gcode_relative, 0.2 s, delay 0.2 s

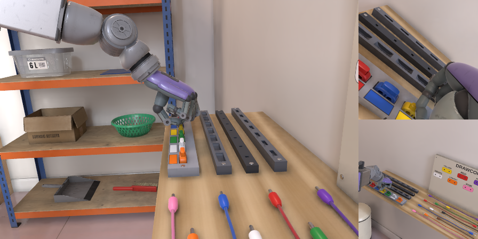R 606 327 24, 0 0 -100, 98 22 0, 0, tips 16 42 101, 20 51 100, 7 33 72, -8 29 66, -17 31 58. Base. Camera 740 -242 212, -22 94 -28, 98 21 -5

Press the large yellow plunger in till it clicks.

G91 G1 X-3.0 Y14.5 Z7.5
M100 (middle) 0.0 0.1 -1.0
